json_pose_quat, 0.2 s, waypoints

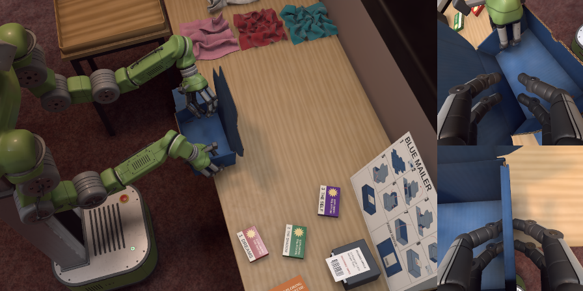R 591 -114 786, 50 0 -87, -1 -100 0, 4, tips 18 -10 144, 18 9 144, -18 11 143, -18 -9 143. L 600 54 890, 12 -62 -77, -76 44 -47, 24, tips 19 19 146, 18 -21 146, -18 -20 147, -18 20 147. Base. Camera 529 -974 2398, 5 50 -86, 97 -25 -9
{"right": {"position": [0.591, -0.114, 0.786], "rotation": [0.001, 0.966, -0.003, 0.259], "gripper": 0.004, "thumb": [0.018, -0.010, 0.144], "index": [0.018, 0.009, 0.144], "middle": [-0.018, 0.011, 0.143], "ring": [-0.018, -0.009, 0.143]}, "left": {"position": [0.600, 0.054, 0.890], "rotation": [0.088, 0.420, -0.843, 0.324], "gripper": 0.024, "thumb": [0.019, 0.019, 0.146], "index": [0.018, -0.021, 0.146], "middle": [-0.018, -0.020, 0.147], "ring": [-0.018, 0.020, 0.147]}, "base": [0.000, 0.000, 0.000]}

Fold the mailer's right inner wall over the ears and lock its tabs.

{"right": {"rotation": [0.001, 0.966, -0.003, 0.260], "gripper": 0.000, "thumb": [0.018, 0.002, 0.138], "index": [0.018, -0.010, 0.135], "middle": [-0.018, -0.003, 0.137], "ring": [-0.018, 0.004, 0.137]}, "left": {"position": [0.607, 0.019, 0.885], "rotation": [0.084, 0.413, -0.847, 0.324], "gripper": 0.015, "thumb": [0.019, 0.014, 0.146], "index": [0.018, -0.016, 0.146], "middle": [-0.018, -0.015, 0.147], "ring": [-0.018, 0.015, 0.147]}}
